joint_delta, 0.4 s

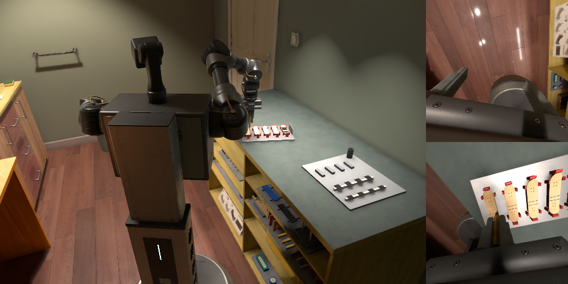R joints 118 -18 131 96 56 23 7, 558 -322 948, 0 0 -100, 13 -99 0, 10. L joints 74 36 -94 79 -74 -10 132, 550 313 734, 0 0 -100, 0 -100 0, 110. Torso joints 695. Camera -863 -307 1650, 85 11 -51, 11 -99 -4

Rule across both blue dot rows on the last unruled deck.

R491500502497497493502497
